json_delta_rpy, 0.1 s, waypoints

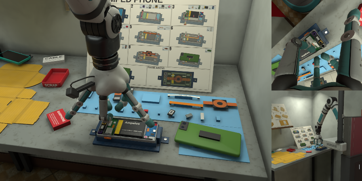R 513 7 57, 0 0 -100, 97 24 0, 24, tips 0 -20 132, 107 -35 134, 12 16 133, -12 16 133, -109 -35 133. Base. Camera 81 -281 485, 74 37 -57, 42 -91 -4

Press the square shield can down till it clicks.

{"arm": {"position": {"x": 11.6, "y": 3.0, "z": 2.0}, "rotation": {"roll": 0.2, "pitch": 0.1, "yaw": -0.3}, "thumb": {"thumb_x": 0.0, "thumb_y": -0.1, "thumb_z": 0.0}, "index": {"index_x": 3.4, "index_y": -1.3, "index_z": -3.9}, "middle": {"middle_x": -0.3, "middle_y": 0.8, "middle_z": 0.0}, "ring": {"ring_x": -0.3, "ring_y": 0.3, "ring_z": 0.0}, "little": {"little_x": -4.0, "little_y": -1.0, "little_z": -4.0}}, "base": {"forward": 0.7, "left": 0.6, "turn_left": 0.0}}
